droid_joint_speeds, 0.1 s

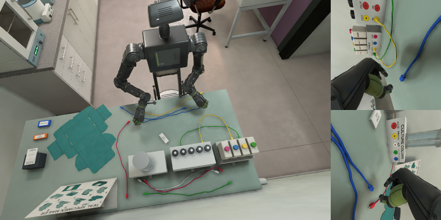R joints -1 36 -30 128 -23 -92 15, 380 -315 61, 6 -69 -73, 100 9 -1, 13, tips 15 27 125, 15 67 125, 6 43 74, -10 40 66, -21 39 60. L joints -9 9 -31 128 -52 -98 5, 328 245 65, -6 71 -71, -100 -8 0, 14, tips 15 -27 124, 15 -67 125, 7 -44 74, -10 -41 66, -21 -39 59. Torso joints 461. Base. Camera 845 -65 1175, -42 -1 -91, 14 99 -7

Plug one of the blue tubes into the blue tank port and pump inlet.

[-0.10, -0.06, -0.09, -0.28, -0.17, 0.26, 0.20, 0.86, 0.000, 0.000, 0.000, 0.000, 0.000, 0.000, 0.000, 0.000, 0.000, 0.000, 0.000, 0.000, 0.000, 0.000, 0.000, -0.11, 0.03, 0.00, -0.32, -0.01, 0.26, 0.34, 0.86, 0.000, 0.000, 0.000, 0.000, 0.000, 0.000, 0.000, 0.000, 0.000, 0.000, 0.000, 0.000, 0.000, 0.000, 0.000, 0.000, 0.000, 0.000, 0.00]
